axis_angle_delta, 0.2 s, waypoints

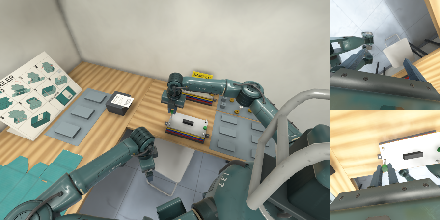R 544 3 984, 3 -1 -100, -65 -76 -2, 17. L 320 221 998, 0 0 -100, 100 -10 0, 110. Base. Camera 67 263 1654, 58 -26 -77, -39 -92 2

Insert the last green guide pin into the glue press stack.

right position: 0.0 0.1 -1.0; rotation: -0.67 0.65 0.37 0.8; gripper: 1.3
left position: 0.0 0.0 0.0; rotation: 0.47 0.73 0.50 0.3
base: 0.0 0.0 0.0
